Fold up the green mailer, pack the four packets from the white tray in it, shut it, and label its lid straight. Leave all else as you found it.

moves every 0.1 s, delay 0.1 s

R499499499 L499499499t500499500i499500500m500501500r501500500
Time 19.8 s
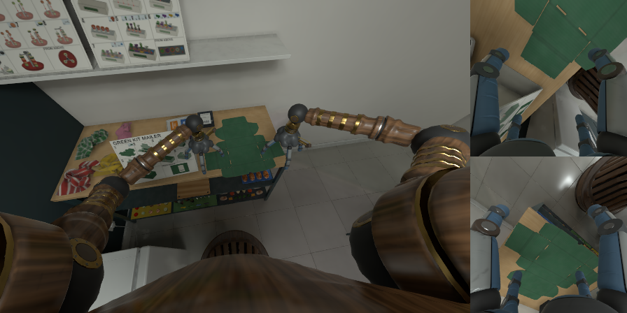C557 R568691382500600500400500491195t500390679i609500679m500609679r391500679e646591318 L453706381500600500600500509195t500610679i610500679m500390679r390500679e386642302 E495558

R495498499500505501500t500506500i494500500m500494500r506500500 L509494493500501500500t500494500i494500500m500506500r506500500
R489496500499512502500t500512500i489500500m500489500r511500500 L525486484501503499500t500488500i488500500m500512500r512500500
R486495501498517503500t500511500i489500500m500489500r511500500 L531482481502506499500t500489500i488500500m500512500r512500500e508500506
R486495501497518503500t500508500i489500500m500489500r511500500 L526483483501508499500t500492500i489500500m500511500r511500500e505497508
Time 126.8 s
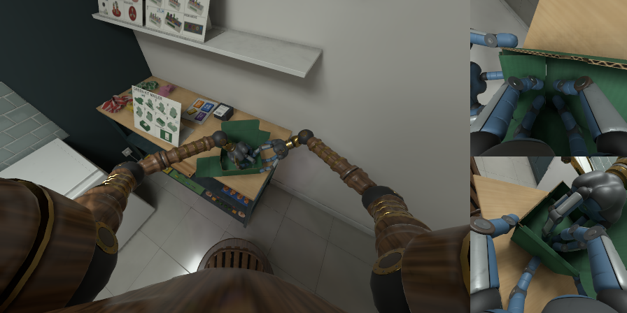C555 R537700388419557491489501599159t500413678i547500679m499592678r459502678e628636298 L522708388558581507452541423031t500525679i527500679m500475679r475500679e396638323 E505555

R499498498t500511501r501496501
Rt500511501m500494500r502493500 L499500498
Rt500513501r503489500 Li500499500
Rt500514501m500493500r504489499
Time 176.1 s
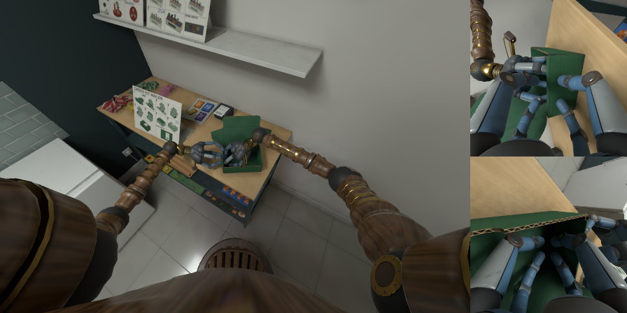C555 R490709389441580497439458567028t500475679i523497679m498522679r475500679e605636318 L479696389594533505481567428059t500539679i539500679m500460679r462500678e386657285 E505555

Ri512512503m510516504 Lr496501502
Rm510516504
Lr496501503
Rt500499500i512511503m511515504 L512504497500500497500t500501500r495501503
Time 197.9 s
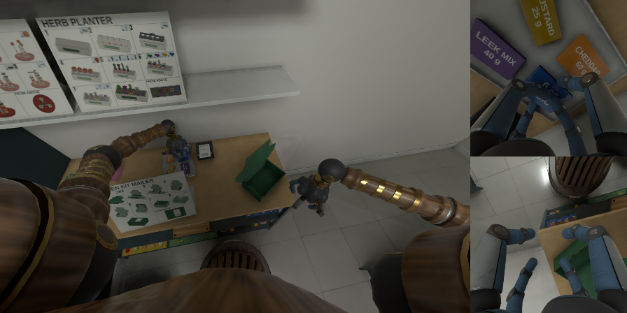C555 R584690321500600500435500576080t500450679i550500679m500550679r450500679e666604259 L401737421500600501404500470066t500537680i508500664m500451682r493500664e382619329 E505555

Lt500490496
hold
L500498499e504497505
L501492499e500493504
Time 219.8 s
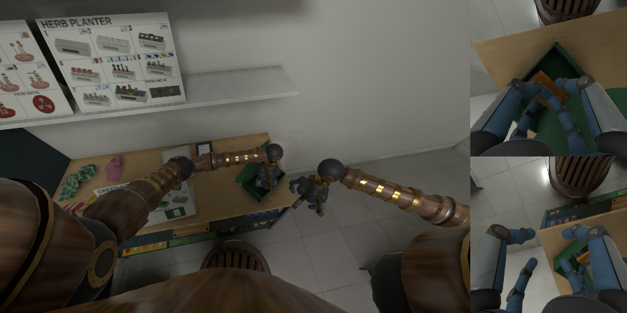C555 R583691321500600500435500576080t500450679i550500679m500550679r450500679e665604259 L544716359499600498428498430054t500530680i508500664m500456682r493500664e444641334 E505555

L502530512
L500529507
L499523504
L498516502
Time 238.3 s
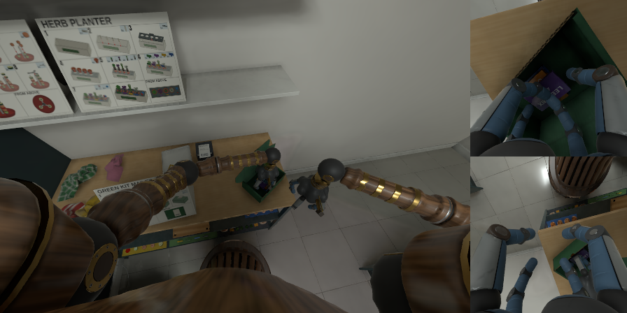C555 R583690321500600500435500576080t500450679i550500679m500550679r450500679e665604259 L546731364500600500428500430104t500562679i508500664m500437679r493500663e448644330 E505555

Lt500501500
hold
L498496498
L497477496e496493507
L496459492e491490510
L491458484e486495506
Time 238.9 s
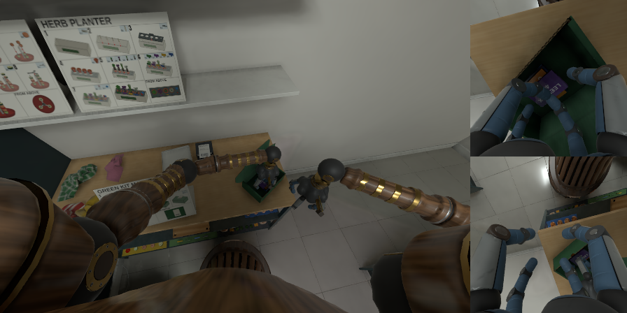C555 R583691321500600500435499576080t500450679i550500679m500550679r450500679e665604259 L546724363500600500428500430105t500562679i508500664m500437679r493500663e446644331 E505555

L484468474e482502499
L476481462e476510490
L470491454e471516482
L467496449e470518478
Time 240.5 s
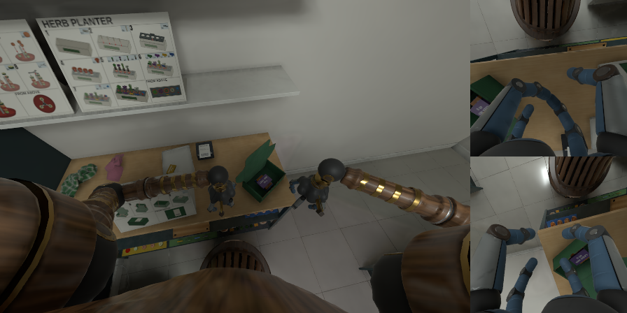C555 R584690322500600500435499576080t500450679i550500679m500550679r450500679e666604260 L482710327501600501435501424105t500562679i508500664m500437679r493500663e382645304 E505555

L463499534499494501500
L470498540500494500500
L476498545500493500500
L483498550500493500500
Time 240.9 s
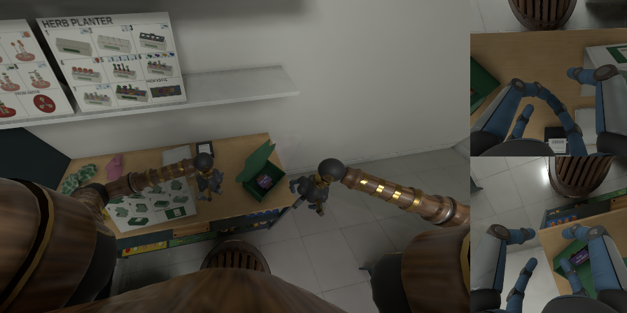C555 R584690322500600500435499576080t500450679i550500679m500550679r450500679e666604260 L467709343500600500442500418105t500562679i508500664m500437679r493500663e372638301 E505555

L488498554501493500500e508493520
L489498555501492500500e510492522
L487499554501492500500e511493521
L480500549501492500500e507493516
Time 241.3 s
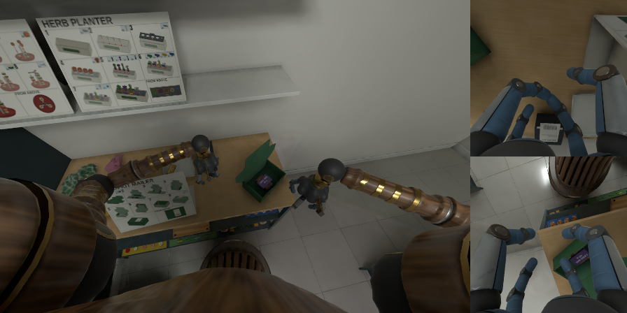C555 R584690321500600500435500576080t500450679i550500679m500550679r450500679e666604259 L461708367501600499452499412105t500562679i508500664m500437679r493500663e374635308 E505555

L473502544501492500500e502493511
L464503539502492500500e497493505
L458505534502492500500e494494500
L452507528501491500500e491494496
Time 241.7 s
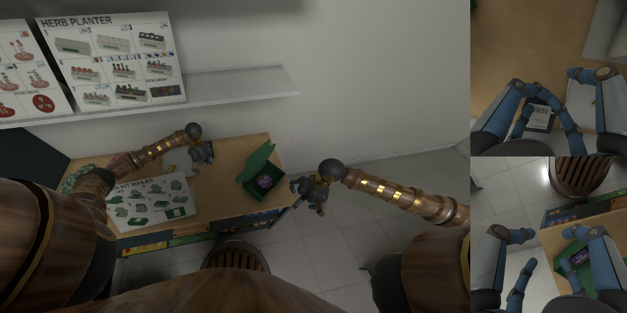C555 R584690321500600500435500576080t500450679i550500679m500550679r450500679e666603259 L448709386500600499463499407105t500562679i508500664m500437679r493500663e375631313 E505555

L449508523501492500500e490495493
L448509515501493500500e488497489
L448509508501494501500e487498487
L448510501501494501500e486499483
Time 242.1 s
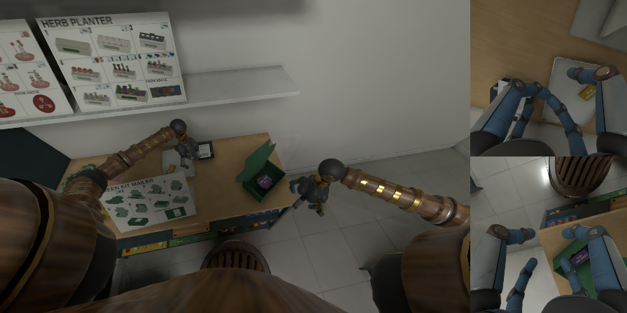C555 R584690321500600500435500576080t500450679i550500679m500550679r450500679e666603259 L426714395501600499474499403105t500562679i508500664m500437679r493500663e371629309 E505555

L449511495501495500500e485500480
L450511491501496500500e485500478
L450512489500497501500e487500479
L450512488500497501500e488500480
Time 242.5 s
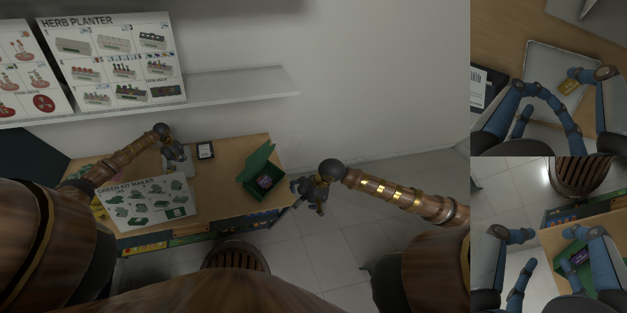C555 R584690321500600500435500576080t500450679i550500679m500550679r450500679e666604259 L404719394501600500481500402105t500562679i508500664m500437679r493500663e364629300 E505555

L454511489500496500500e490499483
L471506493
hold
L501499499
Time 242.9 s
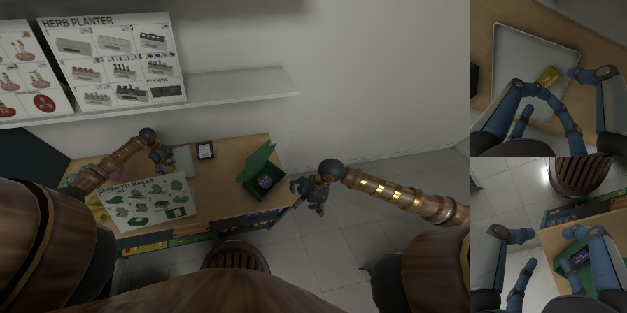C555 R584690321500600500435500576080t500450679i550500679m500550679r450500679e667604259 L388723390501600500485500401105t500562679i508500664m500437679r493500663e360629292 E505555

hold
hold
L500499499
L500499499
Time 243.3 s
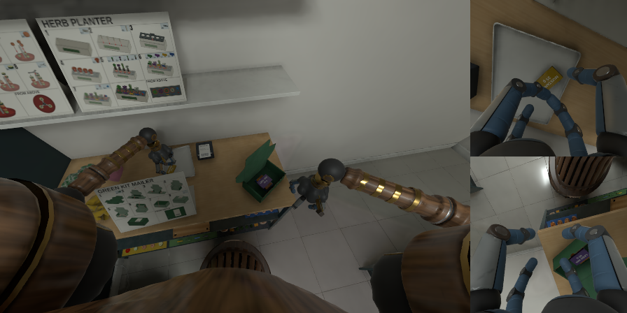C555 R584691321500600500435500576080t500450679i550500679m500550679r450500679e666604259 L388723390501600500485500401105t500562679i508500664m500437679r493500663e359629292 E505555

L501499499
hold
hold
hold
L500510499
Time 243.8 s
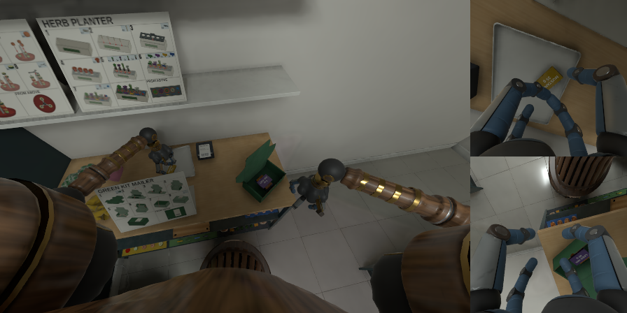C555 R584690321500600500435500576080t500450679i550500679m500550679r450500679e666604259 L389723390500600500485500401105t500562679i508500664m500437679r493500663e359629292 E505555

L500521500
L501524500
L500522500
L500520499
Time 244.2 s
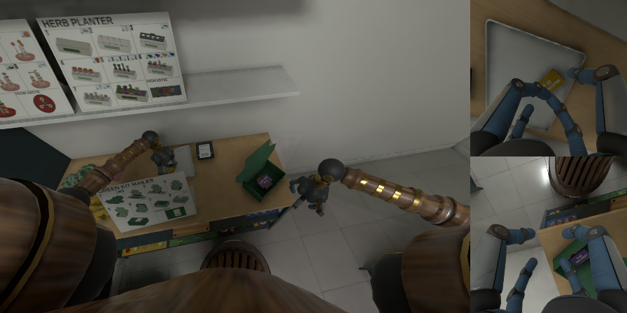C555 R584690321500600500435500576080t500450679i550500679m500550679r450500679e666604259 L389730391501600500485500401105t500562679i508500664m500437679r493500663e362632294 E505555

L500517499
L500509499501500501500
hold
hold
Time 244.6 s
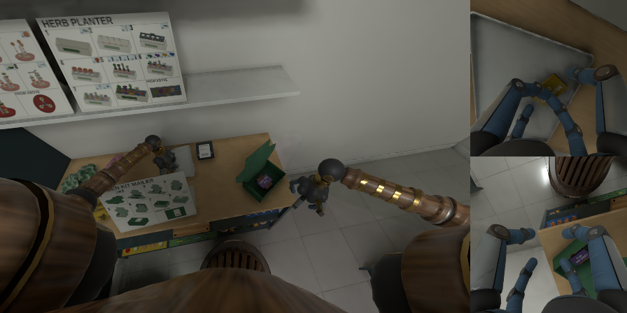C555 R584690321500600500435500576080t500450679i550500679m500550679r450500679e666604259 L388738391500600500485500401105t500562679i508500664m500438679r493500663e365635294 E505555

hold
Lt500494501m500504501
Lt500497502m500503501
Lt500496502
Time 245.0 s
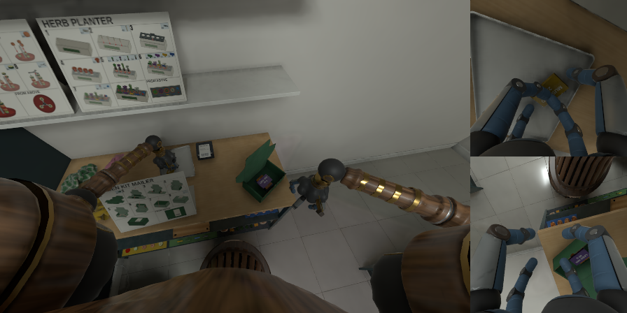C555 R584690321500600500435500576080t500450679i550500679m500550679r450500679e666604259 L389738391500600500485500401103t500561679i508500664m500438679r493500663e365635294 E505555

Lt500495501m500503501
Lt500494501
Lt500493500m500503501
Lt500492499m500503501
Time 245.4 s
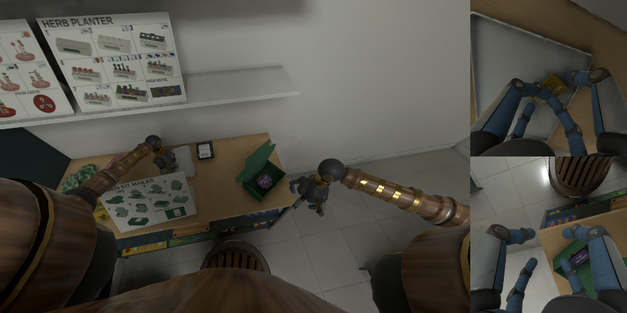C555 R584690321500600500435500576080t500450679i550500679m500550679r450500679e666604259 L388737391500600500485500401093t500554681i508500664m500442680r493500663e365635294 E505555

Lt500491499m500503501
Lt500494499m500503501
Lm500504500
hold
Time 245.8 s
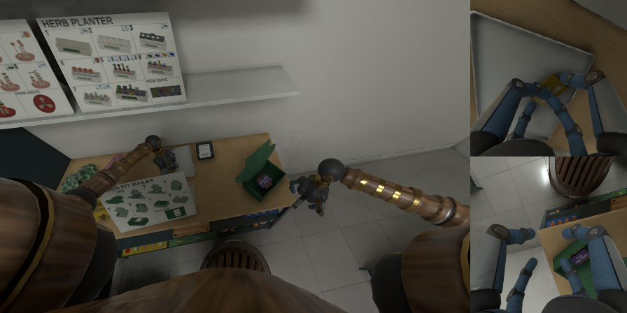C555 R584690321500600500435500576080t500450679i550500679m500550679r450500679e666604259 L388737391500600501485501401081t500545680i508500664m500444681r493500663e365635294 E505555

hold
Lt500493499m500506499
hold
Lt500494499
Lt500495499
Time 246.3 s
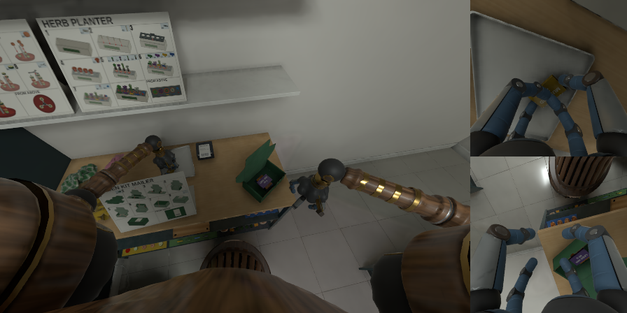C555 R584690321500600500435500576080t500450679i550500679m500550679r450500679e666604259 L389737391500600501485501401072t500540679i508500664m500448681r493500663e365635294 E505555

Lt500493499
Lt500491498
Lt500491497
Lt500493497
Lt500496498
Lt500498498m500506499
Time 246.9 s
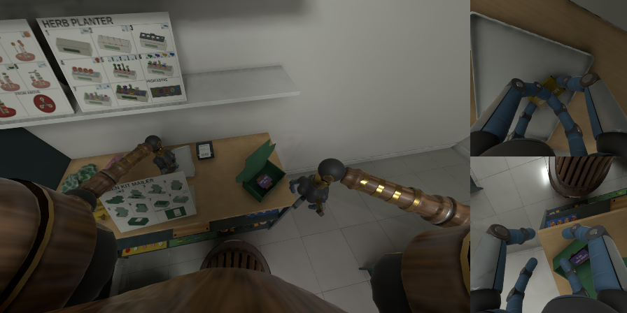C555 R584690321500600500435500576080t500450679i550500679m500550679r450500679e666604260 L388737391500600501485501401070t500536679i508500664m500446681r493500663e365635294 E505555

hold
hold
L501491499e497494505
L502483499
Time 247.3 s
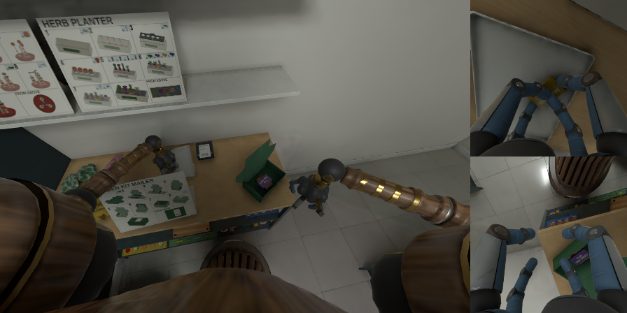C555 R584690321500600500435500576080t500450679i550500679m500550679r450500679e666604259 L389737391500600501485501401071t500538679i508500664m500447681r493500663e365635294 E505555

L502477500500501500500t500499500
L505475500500503500500
L510471501500507500500t500498500
L512469502499509500500t500496499
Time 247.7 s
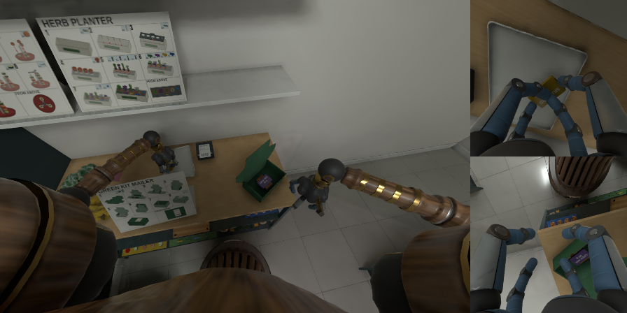C555 R584690321500600500435500576080t500450679i550500679m500550679r450500679e667604259 L391727391500600501482501402072t500539679i508500664m500447681r493500663e362632293 E505555

L508479501499506500500t500494499m500505499
Lt500493498
hold
hold
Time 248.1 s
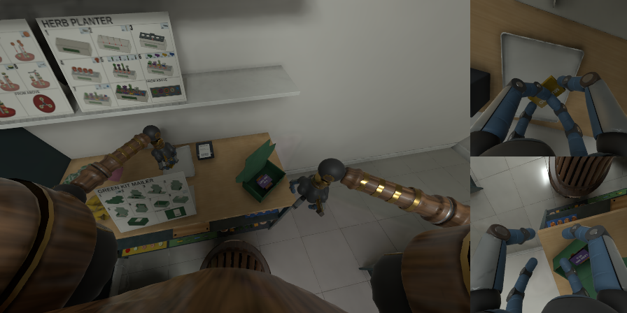C555 R584690321500600500435500576080t500450679i550500679m500550679r450500679e666604259 L393720392500600500474500403071t500537680i508500664m500447681r493500663e360628295 E505555

L523494503e506498512
L545490507e513499522
L554488509e517501526
L554488508e519503525
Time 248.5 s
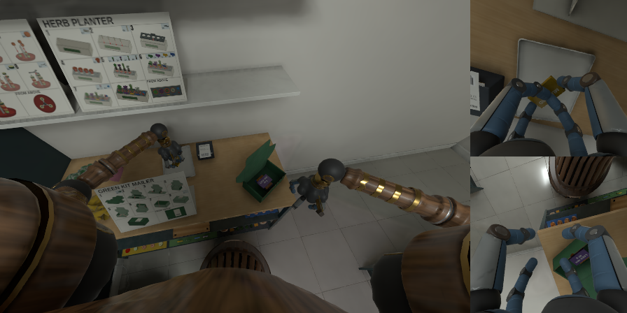C555 R584690321500600500435500576080t500450679i550500679m500550679r450500679e667604259 L406718394500600500475500403071t500537679i508500664m500446681r493500663e363628299 E505555

L553489504e519503523
L552491497500502499500e518503519
L551493490500504499500e516505515
L551494482500506500500e515506512
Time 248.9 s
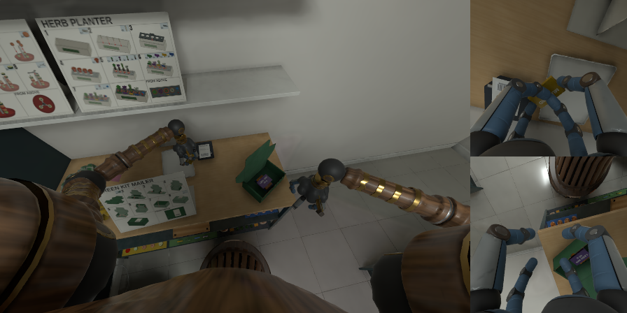C555 R584691321500600500435500576080t500450679i550500679m500550679r450500679e666604259 L429714395500600500473500404071t500537679i508500664m500446681r493500663e370629308 E505555

L551496475500508500500e514507508
L549497469500509499500e513508505
L542498463500509499500e508508500
L535498458500509500500
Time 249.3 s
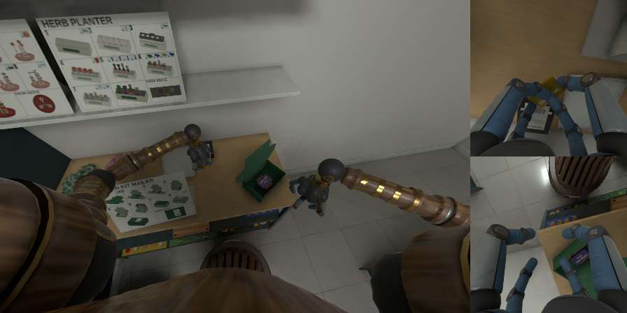C555 R584690321500600500435500576080t500450679i550500679m500550679r450500679e666604259 L451712384500600500461500408071t500537679i508500664m500446681r493500663e375632312 E505555

L527498452500508500500
L519499447500508499500
L513500443499508499500e491506482
L510500441499508500500e491503484
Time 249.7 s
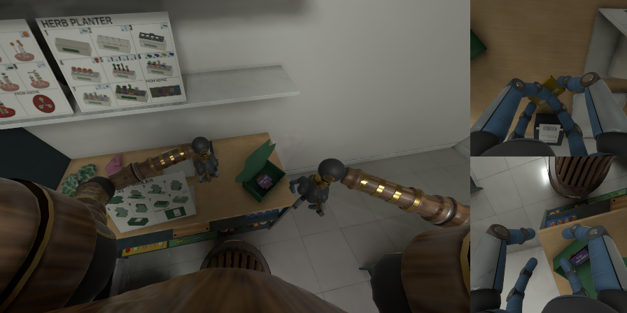C555 R584690321500600500435500576080t500450679i550500679m500550679r450500679e666604259 L462712362500600501450501414071t500537679i508500664m500446681r493500663e374636306 E505555

L512500444499507500500e495504487
L517500448499507500500
L524500454499507500500
L530500459499506500500
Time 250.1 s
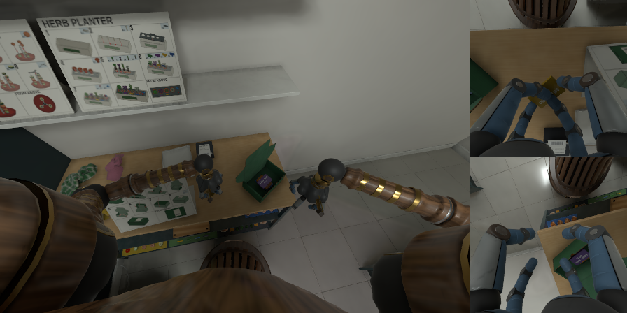C555 R584690322500600500435500576080t500450679i550500679m500550679r450500679e666604260 L468712342500600501442501419071t500537679i508500664m500446681r493500663e372639300 E505555

L537500465499505500500
L544500470499505500500
L549500476499505500500
L553499482499505500500
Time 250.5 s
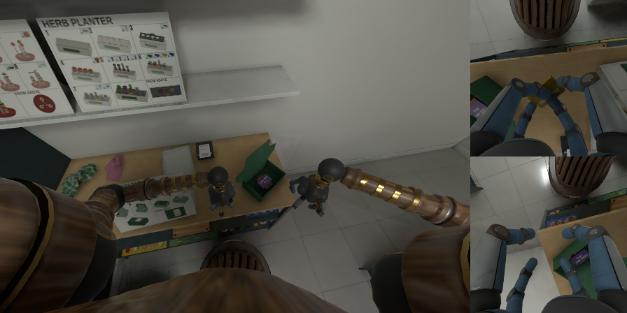C555 R584690322500600500435500576080t500450679i550500679m500550679r450500679e666604260 L487712325500600501434501425071t500537679i508500664m500446681r493500663e382645303 E505555

L553499490500504500500
L551500497500503500500
L548500506500503499500
L544500515
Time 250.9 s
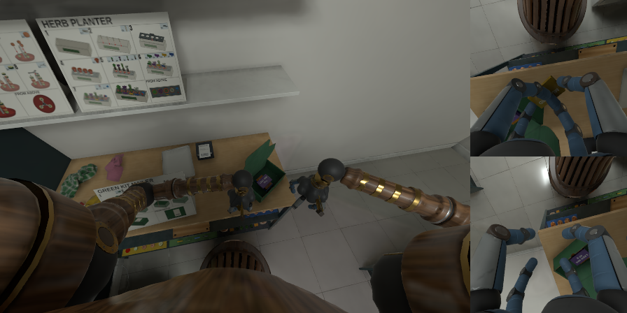C555 R583691322500600500435500576080t500450679i550500679m500550679r450500679e666604260 L507712322499600499430499428071t500537679i508500664m500446681r493500663e405654310 E505555

L541500525501501499500e541498520
L538500533501501499500e538492524
L535500542e534487525
L532500548e532483525
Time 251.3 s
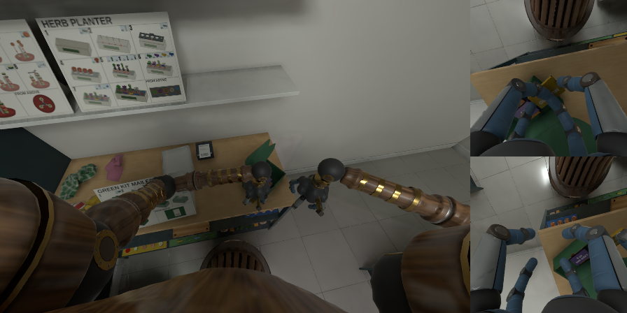C555 R583690322500600500435500576080t500450679i550500679m500550679r450500679e665604260 L528712334499600499428498430071t500537679i508500664m500446681r493500663e425654318 E505555

L531500551e532480526
L530500551e532479525
L525506545e529482519
L519513536
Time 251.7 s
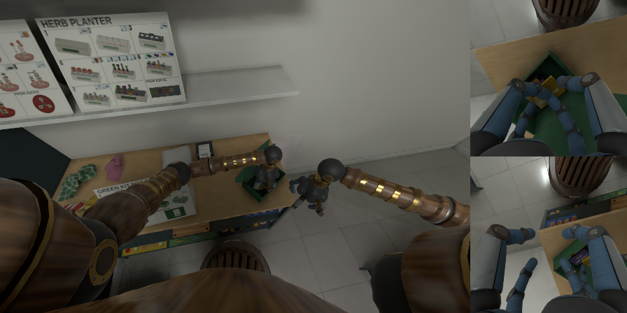C555 R583690321500600500435500576080t500450679i550500679m500550679r450500679e665604260 L542713355499600498428498430071t500536679i508500664m500446681r493500663e440646329 E505555

L510522523
L502527513502501498500
L498524506
L497517503
